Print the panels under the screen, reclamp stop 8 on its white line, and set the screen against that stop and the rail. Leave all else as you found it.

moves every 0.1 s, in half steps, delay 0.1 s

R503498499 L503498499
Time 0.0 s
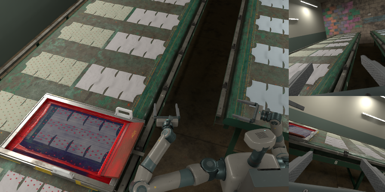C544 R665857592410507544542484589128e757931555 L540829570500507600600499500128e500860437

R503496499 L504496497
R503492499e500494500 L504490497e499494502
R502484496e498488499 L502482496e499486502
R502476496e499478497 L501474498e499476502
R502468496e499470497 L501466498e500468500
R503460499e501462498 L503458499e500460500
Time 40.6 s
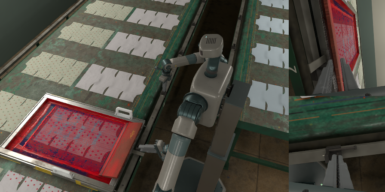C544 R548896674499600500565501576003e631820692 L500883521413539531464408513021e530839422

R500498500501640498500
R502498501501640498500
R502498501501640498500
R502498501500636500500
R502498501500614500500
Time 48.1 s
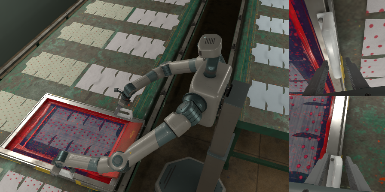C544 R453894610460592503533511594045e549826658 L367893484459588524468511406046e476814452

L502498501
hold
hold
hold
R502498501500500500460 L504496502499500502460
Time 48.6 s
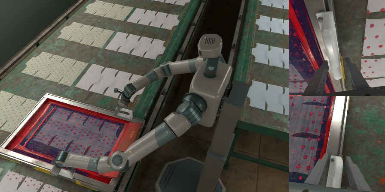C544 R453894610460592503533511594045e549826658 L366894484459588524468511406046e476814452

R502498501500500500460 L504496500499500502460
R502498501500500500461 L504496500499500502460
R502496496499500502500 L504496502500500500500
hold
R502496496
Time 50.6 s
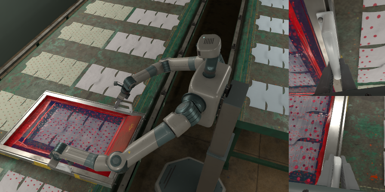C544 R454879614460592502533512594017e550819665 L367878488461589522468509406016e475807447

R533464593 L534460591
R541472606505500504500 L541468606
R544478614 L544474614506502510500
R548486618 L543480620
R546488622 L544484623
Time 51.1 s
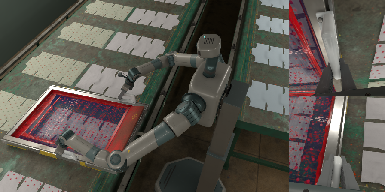C544 R461875635459591502532513594017e562815679 L374875509460589521469508405016e475809450

R546490622 L546486623
R546490622e565474551 L546486622
R548490622e564472548 L546486623e490524553
R546490622e562472543 L546484623e489522557
R546490622e559472539 L546484623e491522562
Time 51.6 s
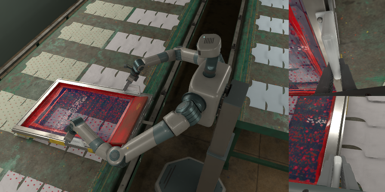C544 R470875660459591501532513594017e578810690 L382875534459589521469508405016e473814460

R546490622e557474534 L548486622510504507500e490524564
R549490621e554474530 L548486622e490522568
R549490621e552476527 L548486622512504508500e492524574
R547490620e549476523 L547484624e492522578
R546490622e543478521 L546484623e494520583
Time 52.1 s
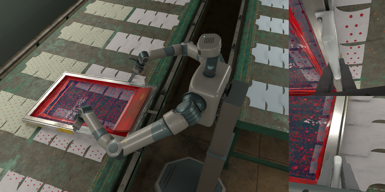C544 R478876684458591501532513594017e591805697 L391875558458588521469508405016e471818475

R546490622e538478518 L546484622e495518586
R547490620e533480515 L548486622e497516590
R545490619e527482513 L547486620e499514590
R545488619e523484513 L547484620e502510594
R545488619e517486510 L547484620e504508595
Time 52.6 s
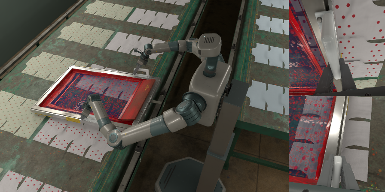C544 R487876709459591501532514594017e600801701 L399875583458588521469507405016e470820494

R545488619e512488508 L547486620e507506598
R545490616e506492507 L546488617e511504598
R543494609e498496504 L544490612e514502597
R540500598e488502501 L541496601e517502590
R536508588e481506498 L537504590e519504582
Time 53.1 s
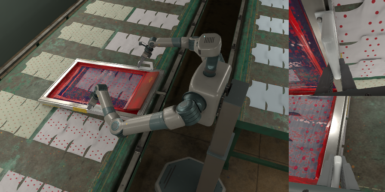C544 R495876733458591501532514594017e604799702 L407876607457588521469508405016e473820515

R530514572e476510495 L533510575e519504571
R525520559e469514494 L528514562e519506562
R521522541505502498500e468516494 L523516544e516506550
R516522527e468516494 L519516529e513506537
R511516514e468512494 L514510518e509502528
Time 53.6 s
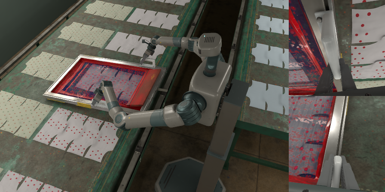C544 R500882746456590503532513594017e602801701 L411881620455586523468508405016e477821526

R508510506e469510496 L511506510e504500524
R506502501e472506498 L510498502e500498518
Re476504495 Le499496515
hold
R505492494
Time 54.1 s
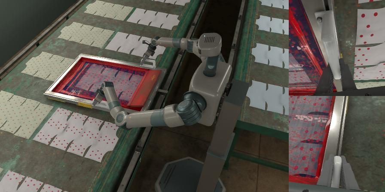C544 R500884747457590503533512594017e601802700 L412883622454586523468509406016e478822527

hold
hold
R505496494 L508494497
R507502494 L510500498
R507514494 L512512499
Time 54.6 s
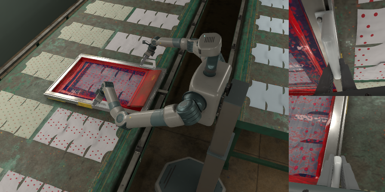C544 R500884747457590503533512594017e601802700 L412883622454586524468509406016e478822527

R509524495 L512522499
R509530495 L512528499
R508530497 L512528497
R506526496 L513524495
R505520494 L512518494
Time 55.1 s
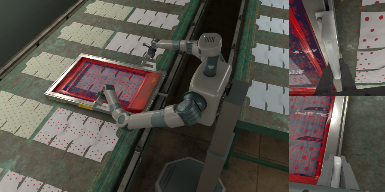C544 R501892748457590504533511594017e599805698 L413890622453584525467510406016e481826527

R505510494 L510512494501502489500
R505502494499500497500 L509504495
R504498495 L509498495
hold
hold
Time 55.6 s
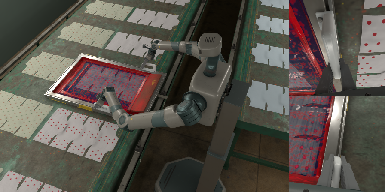C544 R501894748458591504533511594017e598806698 L413893622454585526467511406016e482826528

hold
hold
R504490495502500501500
hold
hold
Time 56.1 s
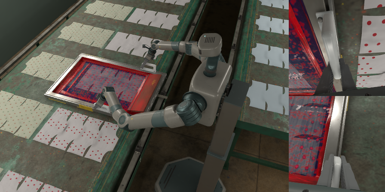C544 R501894748458591505533510594017e598806698 L413893622455585526467511406016e482826528

hold
R504488495 L507490494
hold
hold
hold
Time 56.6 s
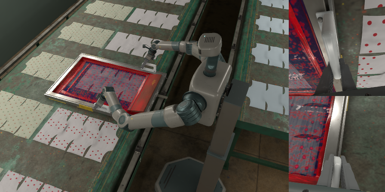C544 R502894748458591505533510594017e599806698 L413893622455586526467511406016e482826528

hold
R504488495502500501500
hold
hold
hold
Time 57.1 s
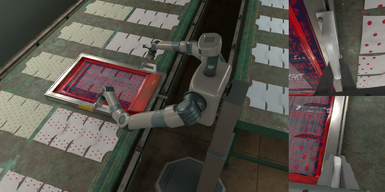C544 R502894748458591505533510594017e599806698 L413894622455586526467511406016e481826528

R503494495500500500533
hold
hold
hold
hold
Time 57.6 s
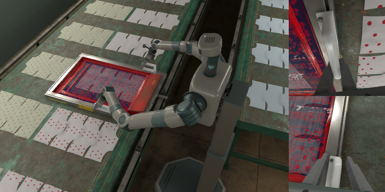C544 R502893747458591505533510594050e599806698 L413894622455586526467511406016e482826528

hold
hold
R504490495498500499500 L507490494
R509482495 L509490495
R518462495 L514490498
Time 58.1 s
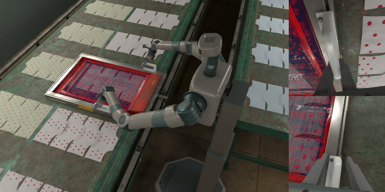C544 R502893747458591504533511594050e599806698 L413894622455586526467511406016e482826528

R527442495 L519490498
R534426494 L524490500
R537420493 L525490503
R537420493 L523490507
R534426494 L521490508
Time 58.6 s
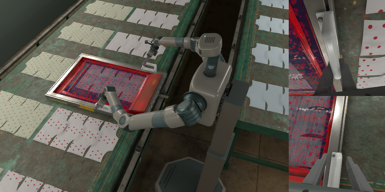C544 R508880747459591504533511594050e609799702 L416893622455586525468511406016e482827528

R528440493 L523490508
R521454492 L523490508
L523490507
R509484495 L523490507
hold
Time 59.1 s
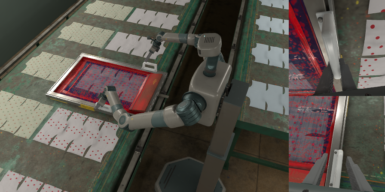C544 R511872746459591504533511594050e614795704 L416893623455586525468511406016e482827529

R505494498
hold
hold
hold
hold
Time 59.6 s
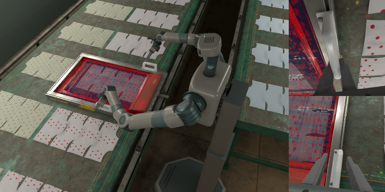C544 R511872746459591504533511594050e615794704 L416893623456586525468511406016e482827529

hold
hold
R504492495
hold
hold
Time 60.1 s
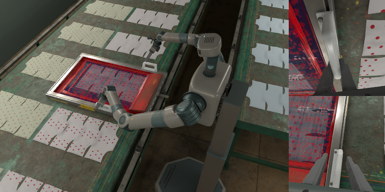C544 R511872746459591504533511594050e615794704 L416893623456586525468511406016e482827529

R504494495
hold
hold
L506486496505502503500
hold
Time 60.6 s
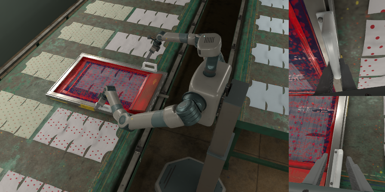C544 R512872746459591504533511594050e615794704 L416893623456586525468511406016e482827529

hold
hold
L504488495
hold
hold
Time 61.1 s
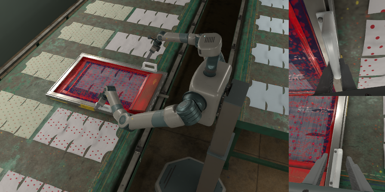C544 R512872746459591504533511594050e615794704 L416893623456586525468511406016e482827529

hold
L503496495500500500534
hold
hold
R501498498
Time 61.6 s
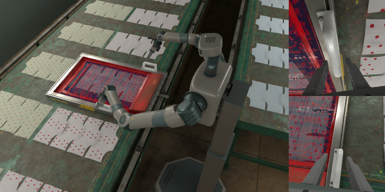C544 R512871746458591504533511594050e615794704 L416892623455586525468511406050e482827529

hold
hold
hold
hold
hold
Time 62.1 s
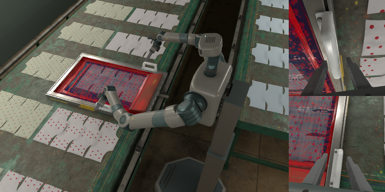C544 R512872746459591504533511594050e615794704 L416893623456586525468511406050e482827529

L509498500499500497500
L517498506497500496500
L524488505497500496500
L527472499
L532448489
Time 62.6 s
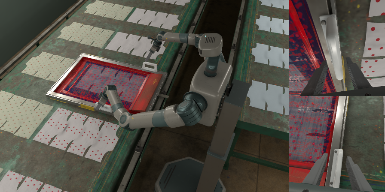C544 R512872746459591504533511594050e615794704 L419892624457587524468510406050e483827530

L537428478
L541414473
L544410472
L538420476e481484475
L531438481
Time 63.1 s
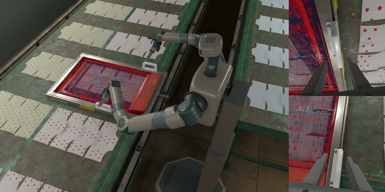C544 R512871746459591504533511594050e615794704 L427876620457587524468510406050e479827522

L519462487
L511480492
hold
hold
hold
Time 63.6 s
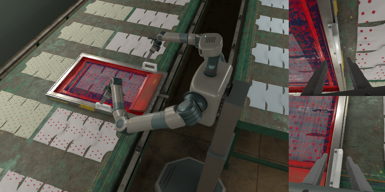C544 R512872746459591504533511594050e614794704 L429872618457587524468510406050e478825520

hold
hold
hold
L498498495
hold
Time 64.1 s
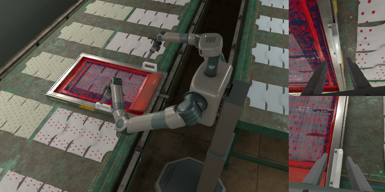C544 R512871746459591504533511594050e614794704 L429872618457587524468510406050e478825520

hold
hold
L501498498
hold
hold
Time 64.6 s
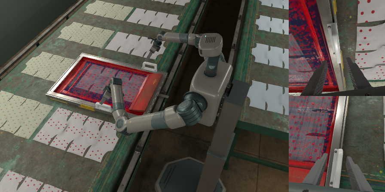C544 R512871746459591504533511594050e614794704 L429872618457587524468510406050e478825520

hold
hold
hold
hold
hold
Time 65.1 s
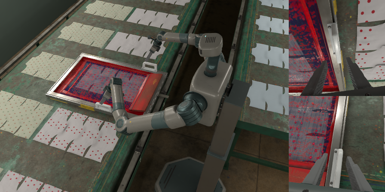C544 R512871746459591504533511594050e614794704 L429872618457587524468510406050e478825520

hold
hold
hold
hold
hold
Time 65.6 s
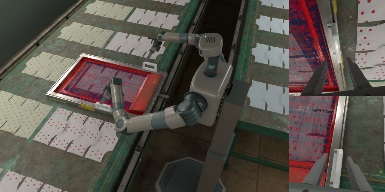C544 R512871746459591504533511594050e614794704 L429872618457587524468510406050e478825520

done
